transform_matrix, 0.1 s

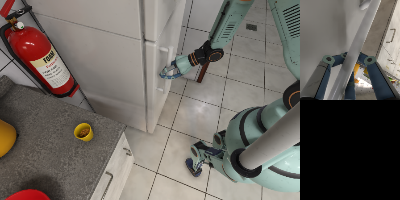R 400 250 881, 30 76 -58, -93 38 1, 0, tips 0 -5 146, 4 4 146, -5 3 146. Camera -58 523 1510, 47 -21 -86, -41 -91 0
matrix: -0.226 -0.926 0.301 0.400 -0.534 0.376 0.757 0.250 -0.815 0.010 -0.580 0.881; gripper: 0.000; thumb: 0.000 -0.005 0.146; index: 0.004 0.004 0.146; middle: -0.005 0.003 0.146

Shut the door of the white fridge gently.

matrix: -0.223 -0.927 0.303 0.401 -0.535 0.376 0.757 0.251 -0.815 0.007 -0.579 0.881; gripper: 0.013; thumb: 0.000 -0.030 0.146; index: 0.023 0.013 0.144; middle: -0.024 0.014 0.144
